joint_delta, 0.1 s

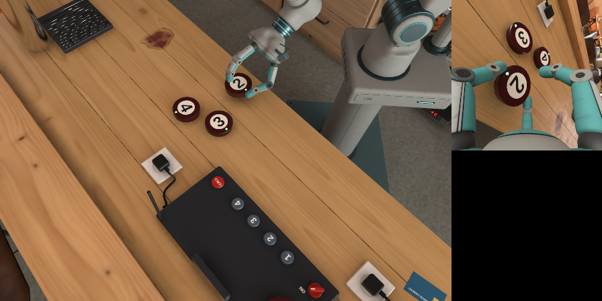R joints 82 -34 46 112 78 27 -38, 196 -480 72, 53 -61 -59, -46 -79 41, 78, tips 0 -53 179, 32 18 176, -48 30 179. Camera 896 -460 926, -48 -3 -88, -8 100 0

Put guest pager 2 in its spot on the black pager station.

R479506460516464488552455t500526492i486492493m529473488
